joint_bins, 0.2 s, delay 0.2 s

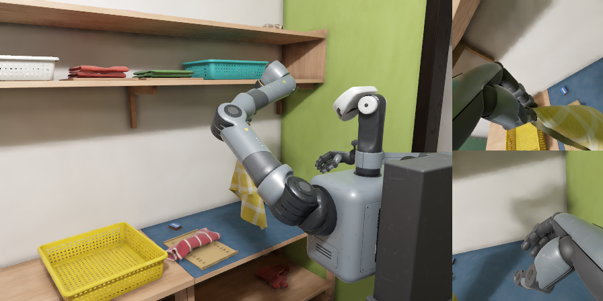R joints 136 127 -146 116 -46 21 -173, 536 -290 292, 29 73 -62, 96 -24 17, 34, tips 17 21 123, 26 72 124, 6 72 124, -15 72 121. L joints 123 46 -75 85 81 -115 77, 572 80 517, -1 23 -97, -89 -44 -9, 0, tips 16 -38 124, 24 -51 125, 6 -50 126, -13 -47 121. Torso joints 603. Base. Camera -530 694 663, 88 -43 -20, -44 -90 -2

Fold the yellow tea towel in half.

99 108 164 136 80 121 202 79 128 128 128 128 128 128 128 127 128 128 128 128 128 128 128 128 128 128 128 0 128 128 128 128 128 128 128 128 128 128 128 128 128 128 128 128
